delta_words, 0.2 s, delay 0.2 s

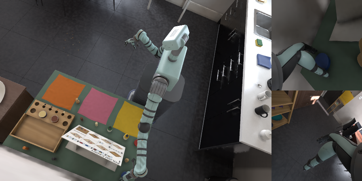R 192 1293 1073, 15 99 -5, -93 16 34, 81, tips 13 -10 103, 18 89 104, 3 90 105. L 182 1392 -63, 0 100 0, 81 0 58, 78, tips 13 6 105, 17 -84 106, 4 -85 105. Base. Camera 2214, 17 89 42, 98 -19 0

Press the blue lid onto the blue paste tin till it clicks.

R right 0 L down 9 close 1t500500500i500500500m499500500 B500500500
